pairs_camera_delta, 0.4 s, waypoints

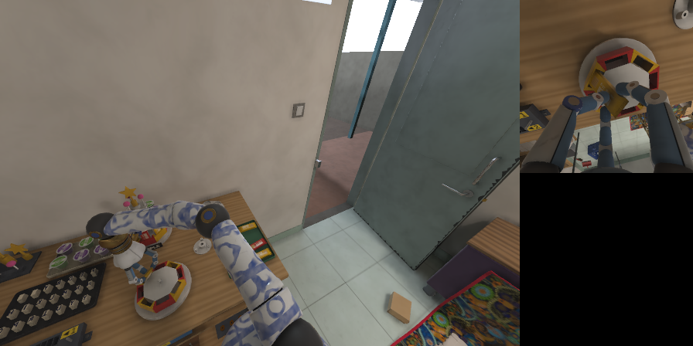R -426 365 643, 13 84 53, 95 5 -31, 21, tips 0 -3 144, 23 11 146, -24 12 146. Base. Camera 770, 1 -83 -56

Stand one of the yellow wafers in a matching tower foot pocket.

position x=-3 y=-5 z=-4 rotation rx=+2.1 ry=-5.6 rz=+8.4 grip=-15 thumb thumb_x=+0 thumb_y=+0 thumb_z=+0 index index_x=-5 index_y=+0 index_z=-1 middle middle_x=+5 middle_y=-1 middle_z=-2 | base forward=+0 left=+0 turn_left=+0.0
